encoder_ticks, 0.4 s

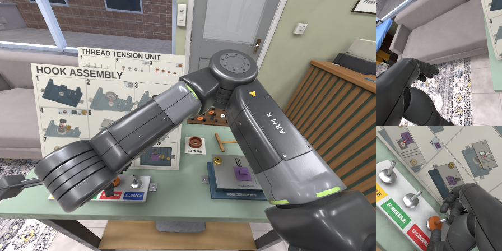R joints 119 11 -100 119 -108 94 -60, 413 18 36, 0 0 -100, 98 -21 0, 18, tips 17 24 106, 17 69 108, 6 44 67, -10 41 60, -22 40 54. L joints 132 68 -68 100 92 -109 32, 419 370 312, 0 0 -100, -100 0 0, 96, tips 15 12 123, 21 -106 124, 4 -106 125, -13 -107 122, -28 -104 102. Torso joints 185. Base. Head -29 32. Camera 153 -41 416, 65 -41 -64, -48 -87 8
3400,2173,913,3407,818,3115,1369,18,17,24,106,17,69,108,6,44,67,-10,41,60,-22,40,54,3551,2820,1279,3188,3092,811,2417,96,15,12,123,21,-106,124,4,-106,125,-13,-107,122,-28,-104,102,185,0,0,2048,1719,2413

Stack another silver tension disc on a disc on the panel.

3474,2269,989,3490,928,3173,1366,21,16,22,106,16,72,108,6,44,73,-10,40,64,-22,40,57,3552,2819,1279,3189,3093,810,2418,96,15,12,123,21,-106,124,4,-106,125,-13,-107,122,-28,-104,102,185,0,0,2048,1719,2413
